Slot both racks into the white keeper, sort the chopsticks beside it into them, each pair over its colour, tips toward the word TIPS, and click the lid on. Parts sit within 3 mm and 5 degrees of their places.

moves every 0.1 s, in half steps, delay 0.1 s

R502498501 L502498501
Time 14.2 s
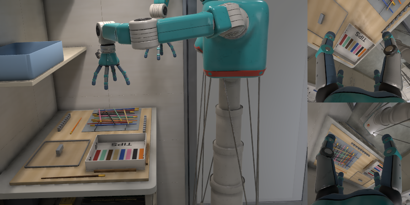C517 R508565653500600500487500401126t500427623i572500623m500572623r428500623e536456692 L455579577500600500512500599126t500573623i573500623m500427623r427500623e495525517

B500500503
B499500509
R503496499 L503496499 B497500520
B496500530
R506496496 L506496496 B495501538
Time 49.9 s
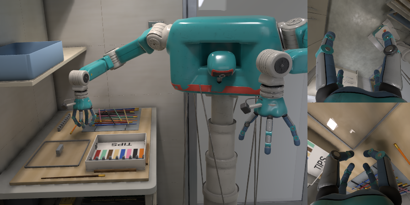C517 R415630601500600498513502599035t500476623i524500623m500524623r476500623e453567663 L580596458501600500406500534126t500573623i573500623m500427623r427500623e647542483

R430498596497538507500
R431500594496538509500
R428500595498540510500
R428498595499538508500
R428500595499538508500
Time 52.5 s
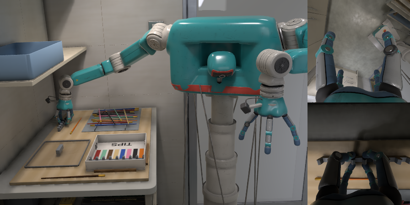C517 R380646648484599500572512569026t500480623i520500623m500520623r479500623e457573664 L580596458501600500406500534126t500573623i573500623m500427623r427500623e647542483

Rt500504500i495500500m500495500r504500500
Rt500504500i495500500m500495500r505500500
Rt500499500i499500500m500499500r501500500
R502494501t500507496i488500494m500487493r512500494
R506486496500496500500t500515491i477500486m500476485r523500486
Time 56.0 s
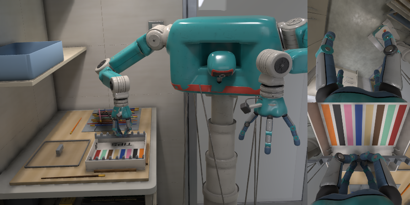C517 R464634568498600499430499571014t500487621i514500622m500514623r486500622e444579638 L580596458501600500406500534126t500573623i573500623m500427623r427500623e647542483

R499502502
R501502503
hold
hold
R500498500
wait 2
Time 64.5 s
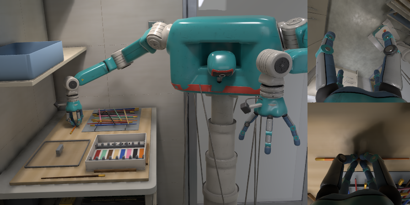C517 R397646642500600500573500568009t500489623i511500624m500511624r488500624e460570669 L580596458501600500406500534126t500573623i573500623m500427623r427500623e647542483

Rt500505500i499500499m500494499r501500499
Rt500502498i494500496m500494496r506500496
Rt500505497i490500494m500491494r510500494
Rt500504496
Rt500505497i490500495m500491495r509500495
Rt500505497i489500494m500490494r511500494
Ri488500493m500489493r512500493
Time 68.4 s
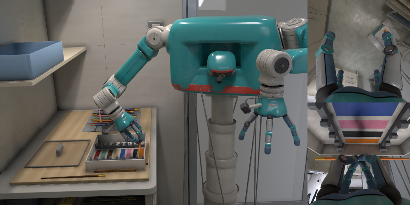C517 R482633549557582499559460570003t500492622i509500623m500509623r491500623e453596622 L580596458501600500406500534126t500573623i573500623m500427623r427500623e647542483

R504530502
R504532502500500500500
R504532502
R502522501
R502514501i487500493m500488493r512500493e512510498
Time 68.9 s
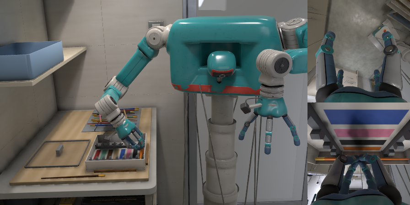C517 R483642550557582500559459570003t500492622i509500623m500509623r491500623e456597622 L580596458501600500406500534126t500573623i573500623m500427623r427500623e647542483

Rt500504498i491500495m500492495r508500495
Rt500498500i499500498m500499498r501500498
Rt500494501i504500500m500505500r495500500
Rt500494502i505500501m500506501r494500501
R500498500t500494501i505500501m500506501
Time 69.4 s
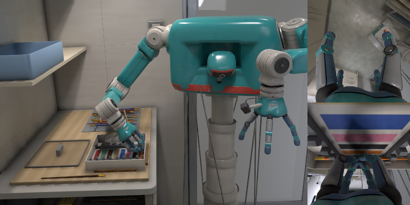C517 R483643550557582500559459570008t500489622i511500622m500510622r490500622e457598622 L580596458501600500406500534126t500573623i573500623m500427623r427500623e647542483

Rt500498501m500503501r497500501
Ri501500500
hold
hold
R498486504
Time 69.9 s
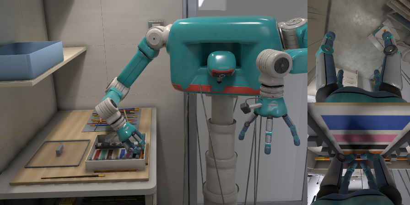C517 R483643549557582500559459570015t500486624i514500623m500514623r486500623e457598622 L580596458501600500406500534126t500573623i573500623m500427623r427500623e647542483

R493470512499500502500t500498500i502500500m500504500r496500501
R480448535500498509500m500503500r497500500
R467436562501496518500
R456448588499496523500
R450470605499496528500
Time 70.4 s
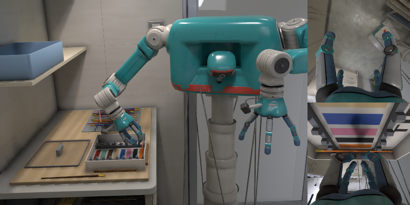C517 R478634556550586501561464571020t500484624i516500623m500517623r483500623e452593628 L580596458501600500406500534126t500573623i573500623m500427623r427500623e647542483

R447486612499496532500e500438611
R449494609497494532500e516438609
R450498611497494532500e527432610
R450500611497494532500e539430606
R450500611498494530500
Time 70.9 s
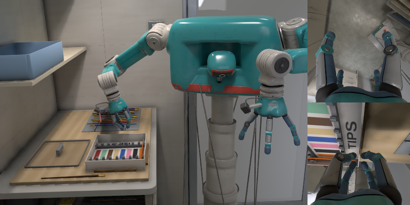C517 R462630589521598501565486575020t500484624i516500623m500517623r483500623e456571664 L580596458501600501406500534126t500573623i573500623m500427623r427500623e647542483

R450498611498496530500
R450500611499496523500
R448500610500494515500e583456571
R443500611500494509500e602498557
R443500611500494504500e606532537
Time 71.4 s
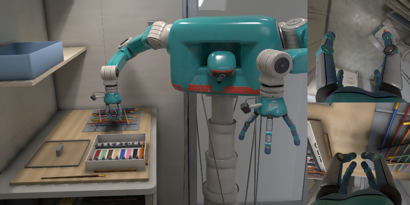C517 R449630616501600500563500578020t500484624i516500623m500517623r483500623e472558682 L580596458501600500406500534126t500573623i573500623m500427623r427500623e647542483

R445500611500494500500e592546518
R445500611502494501500e575552502
R446500610502494501500e557556490
R446504610502494501500e537554481
R452514601502494501500e513536484
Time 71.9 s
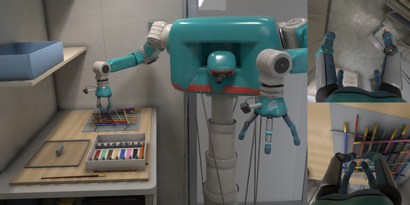C517 R434630647500600499559500581020t500484624i516500623m500517623r483500623e495570687 L580596458501600500406500534126t500573623i573500623m500427623r427500623e647542483

R457524590502494501500e500530485
R469528563e495524487
R484524532e495514491
R493512512502498501500
hold
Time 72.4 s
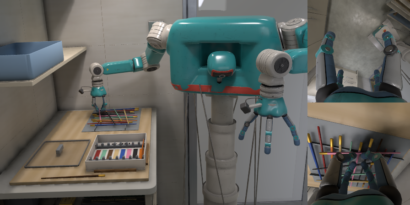C517 R425636667501600499556500583020t500484624i516500623m500517623r483500623e495577683 L580596458501600500406500534126t500573623i573500623m500427623r427500623e647542483

hold
hold
R501508498
R500518496500502500500
R500524496
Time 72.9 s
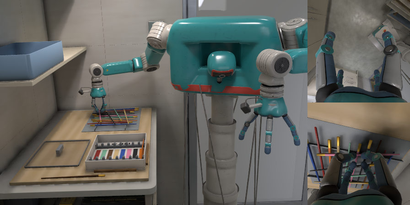C517 R425637667500600500556500583020t500484624i516500623m500517623r483500623e495577683 L580596458501600500406500534126t500573623i573500623m500427623r427500623e647542483

R500520500
R502512501
hold
hold
Rt500505500i496500500m500496500r504500500
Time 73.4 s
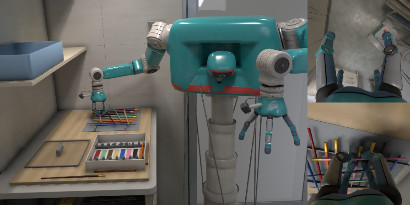C517 R425642666500600500557500582020t500484624i516500623m500517623r483500623e495579681 L580596458501600500406500534126t500573623i573500623m500427623r427500623e648542483

Rt500506500i495500500m500495500r505500500
Rt500506500i495500500m500495500
Rt500506500i494500500m500494500r505500500
Rt500506500i494500500m500494500r505500500
Rt500501499i494500500m500498500r500500499
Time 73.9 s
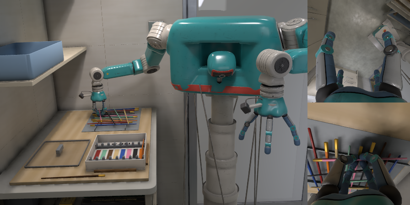C517 R425642666500600500557500582008t500490625i511500624m500512624r488500624e495579681 L580596458501600500406500534126t500573623i573500623m500427623r427500623e647542483

Rt500504498i496500498m500495498r504500498
Rt500507495i491500494m500490494r509500495
Rt500507496r510500495
hold
Rt500506497i491500495m500491495
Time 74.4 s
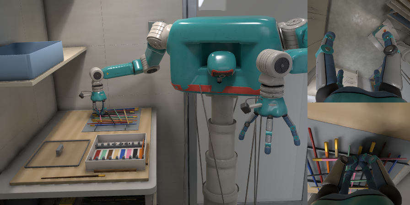C517 R425642666500600500557500582003t500493622i509500623m500509623r490500622e495579681 L580596458501600500406500534126t500573623i573500623m500427623r427500623e647542483

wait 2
R501488498
R504474491500502500500
R512452468
R523440442500504500500e507496503
R533448418500506500500e507510494
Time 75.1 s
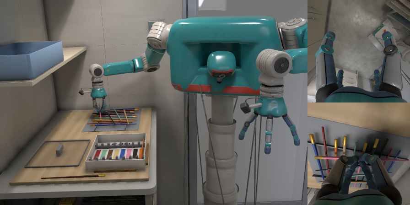C517 R427633659500600500558500581003t500493623i509500623m500509623r490500622e496578683 L580596458501600500406500534126t500573623i573500623m500427623r427500623e647542483

R541468400498506499500
R544484393498504499500
R542494392498504499500
R542496392500506500500
R542496392500506500500e461516479
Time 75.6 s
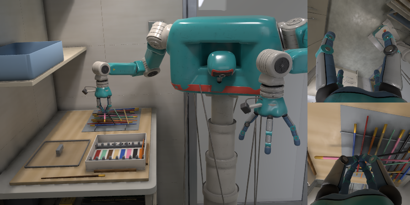C517 R439629631500600500562500578003t500493623i509500623m500509623r490500622e494585677 L580596458501600500406500534126t500573623i573500623m500427623r427500623e647542483

R542496392498504499500e437488490
R544498393499504497500t500507496i490500494m500490494r509500495e421482486
R546498394499506497500i489500494m500489494r510500495e411484470
R545496391498506499500t500508496i488500493m500488493r511500494e402490453
R544496393498506499500t500509495m500487492r512500493e404498435
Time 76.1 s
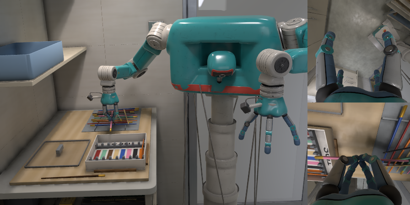C517 R449629604500600500565500576003t500493623i509500623m500509623r490500622e477582672 L580596458500600500406500534126t500573623i573500623m500427623r427500623e648542483

R544496393499506497500e406502416
R543496395501506498500e411504403
R545498395501506498500e421506390
R546498394e434508380
R543498395498504499500e451510376
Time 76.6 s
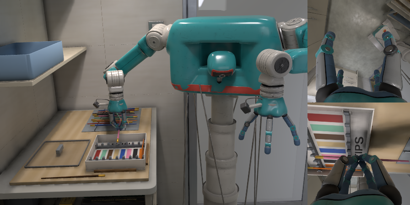C517 R462629571500600501569500573003t500493623i508500623m500509623r490500622e449583642 L580596458500600500406500534126t500573623i573500623m500427623r427500623e648542483

R540502402498506499500e466508383
R534508417501506498500e478506399
R524514445e487500434
R513516471498502499500e496502468
R504508491
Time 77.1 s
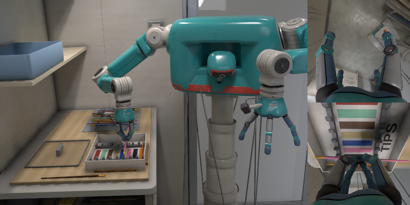C517 R469632552500600501571499570003t500493623i508500623m500509623r490500622e443584620 L580596458501600500406500534126t500573623i573500623m500427623r427500623e648542483

R503500499
hold
hold
R499506502491500500500
R499516502485500500500
R501530503489500500500
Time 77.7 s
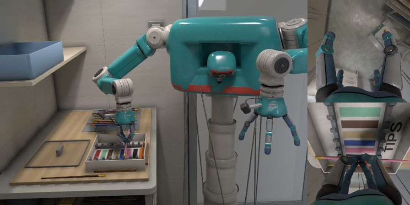C517 R469634551500600496572503570003t500493623i508500623m500509623r490500622e444585622 L580596458501600500406500534126t500573623i573500623m500427623r427500623e647542483

R502540501496500500500
R500536500
R500524500t500508495m500488493
R501510503t500505497i492500495m500492495r508500496
Rt500498499i500500498m500499498r501500499
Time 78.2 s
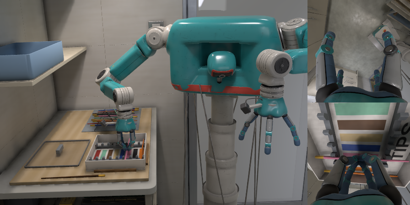C517 R469642551500600493572505570003t500493623i508500623m500509623r490500622e446588624 L580596458501600500406500534126t500573623i573500623m500427623r427500623e647542483

Rt500493500i505500500m500504500r496500500
R500498500t500492501i506500501m500505501r495500501
Ri506500501m500505501
Rt500498501i503500501
hold
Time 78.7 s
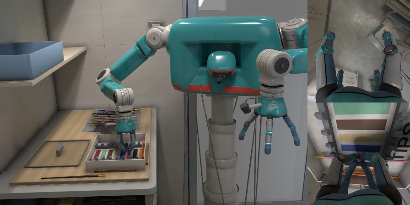C517 R469643552500600493572505570014t500486623i513500623m500513623r487500623e446588624 L580596458501600500406500534126t500573623i573500623m500427623r427500623e647542483

hold
R496484509t500498500i502500500m500502500r497500500
R490470522500498500500m500502500
R476454551502496501500r498500500
R458446576503494499500
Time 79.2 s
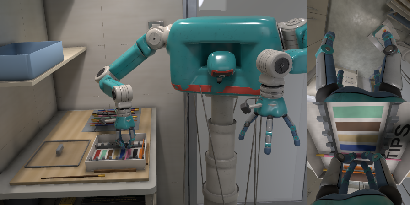C517 R466637557500600493571505571019t500484623i516500623m500516623r483500623e444583629 L580596458501600500406500534126t500573623i573500623m500427623r427500623e647542483

R444464594503492499500
R433486600504492500500
R427496603504494500500
R428498602504494502500e514406584
R435500605504492502500e525418578
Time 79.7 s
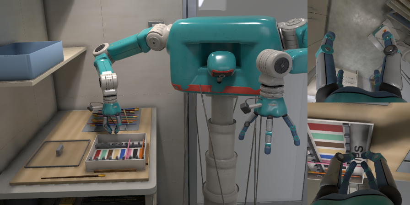C517 R450632581501600496566502575019t500484623i517500623m500516623r483500623e441561649 L580596458501600501406500534126t500573623i573500623m500427623r427500623e647542483

R448500604504492502500e533432571
R460500607504494502500
R473500608504494502500e557466575
R480500607502492501500e580504583
R487498606502492501500e599528584
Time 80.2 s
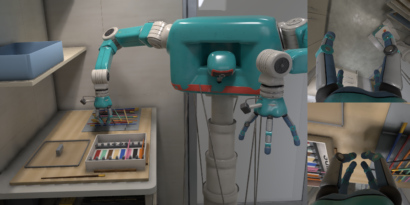C517 R439632609500600499561501579019t500484623i517500623m500516623r483500623e451544669 L580596458501600500406500534126t500573623i573500623m500427623r427500623e647542483

R497498608502492501500e607530575
R509500606502492501500e614530565
R520500605501492503500e634548554
R530500607501492503500e653568538
R536500607502492501500e654570517
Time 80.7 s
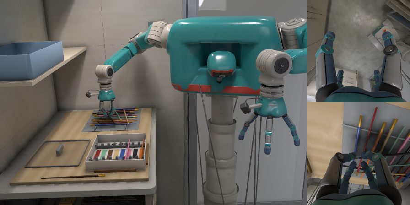C517 R441632638500600499555501584019t500484623i517500623m500516623r483500623e482553689 L580596458501600500406500534126t500573623i573500623m500427623r427500623e647542483

R535500605500492500500e638560499
R528506597500492500500e604540491
R519512587502494501500e571528487
R509516559502494501500e544530484
R504518530e523534482
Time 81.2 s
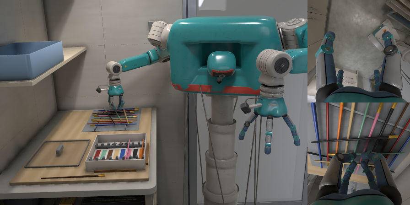C517 R449634664500600499550501587019t500484623i517500623m500516623r483500623e515567689 L580596458501600500406500534126t500573623i573500623m500427623r427500623e647542483

R499512513e507524488
hold
hold
hold
hold
R498508499e499512493
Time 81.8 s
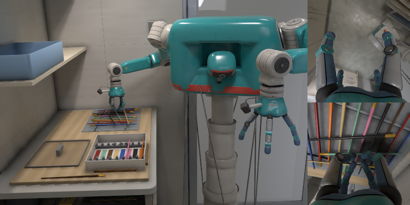C517 R449637667500600499549500587019t500484623i517500623m500516623r483500623e518571687 L580596458501600500406500534126t500573623i573500623m500427623r427500623e647542483

R496520498e499524487
R496524498e501530483
R498520499500502500500e503528484
R500512500e502516490
Re502506496
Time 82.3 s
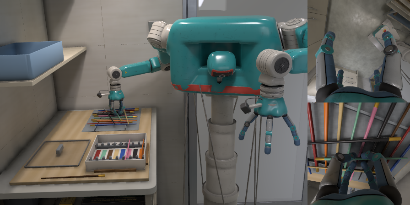C517 R448642666500600499549501587019t500484623i517500623m500516623r483500623e518577683 L580596458501600500406500534126t500573623i573500623m500427623r427500623e648542483

hold
Rt500505500i496500500m500496500r504500500
Rt500506500i495500500m500495500r505500500
Rt500506500i495500500r505500500
Rt500506500i494500500m500495500r506500500
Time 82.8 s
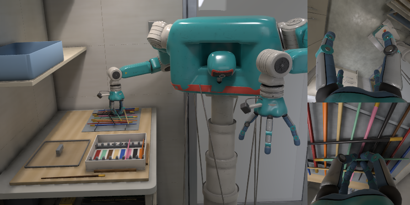C517 R449642666500600499549500587012t500488624i514500623m500513623r486500623e518578683 L580596458501600500406500534126t500573623i573500623m500427623r427500623e647542483

Rt500503500i494500500m500495500r506500500
Rt500500499i494500500m500499500r501500500
Rt500503498i497500498m500498498r504500498
Rt500507496i493500495m500493496r509500495
Rt500508497i491500494m500490495r512500494
hold
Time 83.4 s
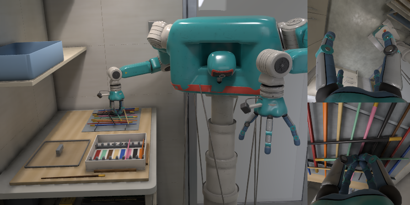C517 R449642666500600499549500587004t500492623i509500623m500510623r490500623e518577683 L580596458501600500406500534126t500573623i573500623m500427623r427500623e647542483

Rr509500495
hold
hold
R499488497e503510493
R498472488e505522485
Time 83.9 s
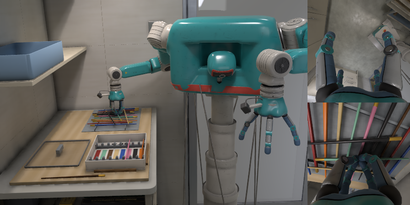C517 R449642666500600500549500587003t500493623i509500623m500509623r491500623e518577683 L580596458501600500406500534126t500573623i573500623m500427623r427500623e647542483

R498450464500504500500t500507496i491500495m500491495r510500495e499526482
R497436436500506500500i489500494m500490494r511500494e483520488
R497448407500508500500t500508495i488500493m500488493r512500493e464524487
R496468387500508500500t500509495i487500493m500487493r513500493e449538476
R495484380500508500500e438538473
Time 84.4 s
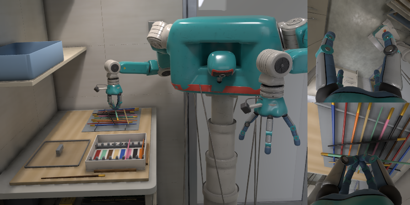C517 R448629646500600500554500584002t500494622i509500623m500509623r493500622e512586678 L580596458501600500406500534126t500573623i573500623m500427623r427500623e647542483

R496494378499508497500r511500494e419512487
R496498383499508497500e403490497
R497498427e432488501
R500498476e477494503
hold
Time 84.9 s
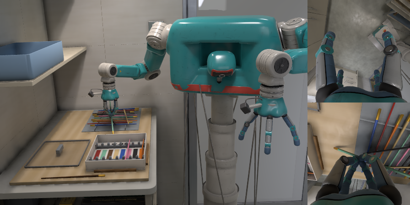C517 R446629623500600500558500581001t500494622i509500623m500509623r493500622e495586676 L580596458501600500406500534126t500573623i573500623m500427623r427500623e648542483

Rt500507496m500488493r510500494
Rt500501499i495500498m500496498r502500499
R500498500
Rr502500499
Ri495500497
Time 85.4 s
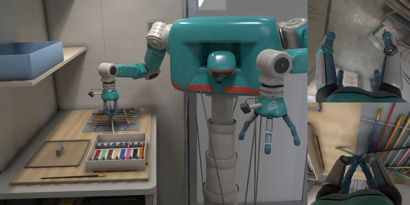C517 R446629623500600500558500581003t500493623i509500623m500509623r492500622e495586676 L580596458501600500406500534126t500573623i573500623m500427623r427500623e647542483

hold
R500492496t500500499i497500498m500497498r501500499e489490504
R503482488t500495500i502500499m500502499r496500500e476478511
R506478466t500491501i506500500m500506500r491500501e452474505
R510482437t500491501i508500500m500508501r491500501e427478492
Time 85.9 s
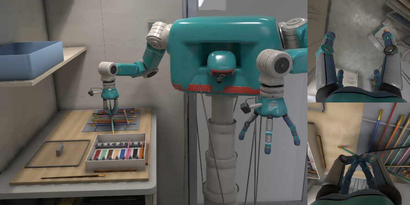C517 R447626619500600500558500581008t500489623i510500622m500510622r489500622e489582678 L580596458501600500406500534126t500573623i573500623m500427623r427500623e647542483

R510488411e403480473
R512494396e387480453
R515496391m500501500r499500500e382478436
R516498392e391486420
R515498391499500497500e409502404
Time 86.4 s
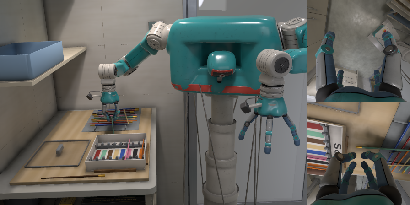C517 R450625595499600500558500581021t500483623i517500623m500517623r483500623e465578668 L580596458500600500406500534126t500573623i573500623m500427623r427500623e648542483

R513498390e422508394
R513496399e441512396
R512496412e454504406
R510496437e468498432
R506498466
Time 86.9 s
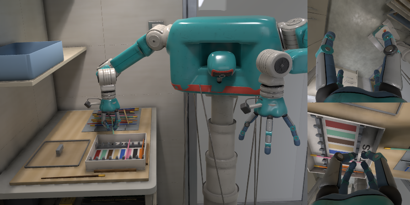C517 R453625566500600500558500581020t500483623i517500623m500517623r483500623e444579638 L580596458501600500406500534126t500573623i573500623m500427623r427500623e648542483

R503498488500500500500
hold
R500498500
hold
hold
R500500509
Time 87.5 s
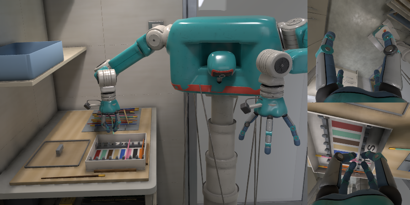C517 R453625564500600500558500581020t500483623i517500623m500517623r483500623e444579636 L580596458501600500406500534126t500573623i573500623m500427623r427500623e648542483

R499502522
R496510550
R489518585
R487522610
R486524623500502500500
